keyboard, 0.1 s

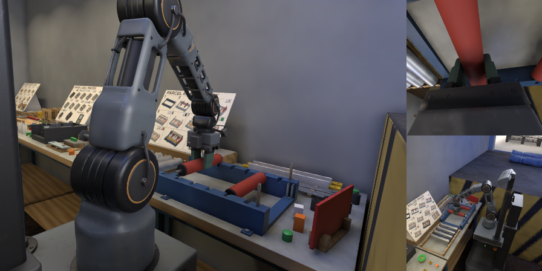R 8 218 752, 0 100 0, 80 0 -60, 37. Base. Camera 299, 1 17 99, 100 -6 0

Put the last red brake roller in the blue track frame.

> f1 x37
